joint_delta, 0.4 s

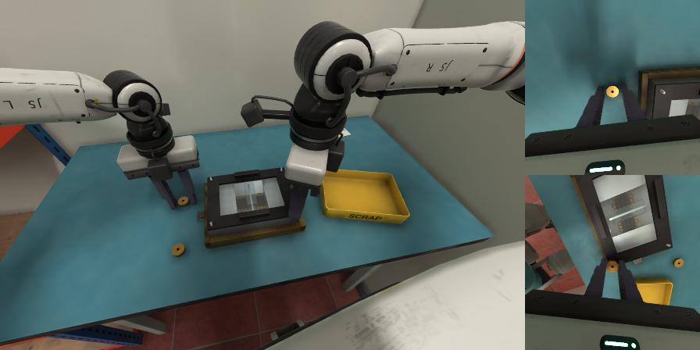R joints 106 50 -92 129 -75 91 -152, 331 -173 77, 0 0 -100, 79 -62 0, 24. L joints 111 14 -117 87 -68 71 59, 477 50 13, 0 1 -100, -10 -100 -1, 35. Torso joints 238. Base. Camera 144 -28 407, 64 -24 -73, -36 -93 0

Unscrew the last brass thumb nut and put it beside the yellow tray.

R515506513486522518499490 L515503512498512519495500
